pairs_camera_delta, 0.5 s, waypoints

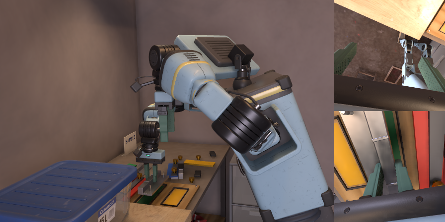R -64 278 1391, 3 98 17, -94 -3 33, 21. L 3 60 951, 4 99 17, 16 -17 97, 110. Base. Camera 589, -3 -98 -17

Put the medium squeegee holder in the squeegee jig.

R: position x=-14 y=+26 z=+14 rotation rx=-0.1 ry=+0.0 rz=-0.1 grip=-21 | L: position x=+0 y=+0 z=+0
